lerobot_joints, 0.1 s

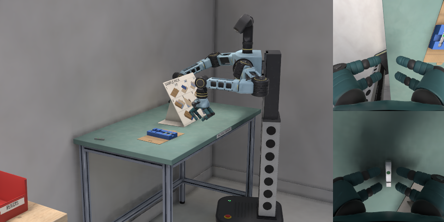R joints 82 47 -104 82 -93 70 40, 522 -277 863, -1 -1 -100, -100 7 1, 26, tips 19 -21 109, 19 21 109, -19 21 109, -19 -20 109. L joints 107 117 -107 127 -97 92 -15, 284 461 980, 0 0 -100, 89 -45 0, 25, tips 19 21 109, 19 -21 108, -19 -21 109, -19 21 109. Torso joints 738. Base. Camera 40 2936 1684, 17 -95 -25, -98 -17 -1
{"right_j1.pos": 82.1, "right_j2.pos": 47.3, "right_j3.pos": -104.0, "right_j4.pos": 81.7, "right_j5.pos": -92.8, "right_j6.pos": 70.0, "right_j7.pos": 39.6, "right_grip.pos": 24, "right_thumb_x.pos": 18.6, "right_thumb_y.pos": -21.3, "right_thumb_z.pos": 109.1, "right_index_x.pos": 18.6, "right_index_y.pos": 21.3, "right_index_z.pos": 108.8, "right_middle_x.pos": -18.6, "right_middle_y.pos": 21.3, "right_middle_z.pos": 108.8, "right_ring_x.pos": -18.6, "right_ring_y.pos": -20.5, "right_ring_z.pos": 108.7, "left_j1.pos": 106.6, "left_j2.pos": 116.8, "left_j3.pos": -107.0, "left_j4.pos": 127.1, "left_j5.pos": -97.1, "left_j6.pos": 92.5, "left_j7.pos": -15.5, "left_grip.pos": 23, "left_thumb_x.pos": 18.6, "left_thumb_y.pos": 20.9, "left_thumb_z.pos": 108.8, "left_index_x.pos": 18.6, "left_index_y.pos": -20.5, "left_index_z.pos": 108.5, "left_middle_x.pos": -18.6, "left_middle_y.pos": -20.9, "left_middle_z.pos": 108.6, "left_ring_x.pos": -18.6, "left_ring_y.pos": 20.5, "left_ring_z.pos": 108.7, "t1.pos": 737.8, "forward.pos": 0.0, "left.pos": 0.0, "turn_left.pos": 0.0}

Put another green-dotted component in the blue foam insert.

{"right_j1.pos": 82.2, "right_j2.pos": 47.0, "right_j3.pos": -105.4, "right_j4.pos": 81.3, "right_j5.pos": -92.6, "right_j6.pos": 68.6, "right_j7.pos": 39.7, "right_grip.pos": 24, "right_thumb_x.pos": 18.6, "right_thumb_y.pos": -21.4, "right_thumb_z.pos": 109.2, "right_index_x.pos": 18.6, "right_index_y.pos": 21.4, "right_index_z.pos": 108.7, "right_middle_x.pos": -18.6, "right_middle_y.pos": 21.4, "right_middle_z.pos": 108.7, "right_ring_x.pos": -18.6, "right_ring_y.pos": -19.8, "right_ring_z.pos": 108.4, "left_j1.pos": 106.6, "left_j2.pos": 116.8, "left_j3.pos": -107.1, "left_j4.pos": 127.2, "left_j5.pos": -97.1, "left_j6.pos": 92.4, "left_j7.pos": -15.5, "left_grip.pos": 23, "left_thumb_x.pos": 18.6, "left_thumb_y.pos": 20.6, "left_thumb_z.pos": 108.7, "left_index_x.pos": 18.6, "left_index_y.pos": -20.5, "left_index_z.pos": 108.3, "left_middle_x.pos": -18.6, "left_middle_y.pos": -21.4, "left_middle_z.pos": 108.4, "left_ring_x.pos": -18.6, "left_ring_y.pos": 20.6, "left_ring_z.pos": 108.6, "t1.pos": 738.2, "forward.pos": 0.1, "left.pos": 0.1, "turn_left.pos": 0.0}
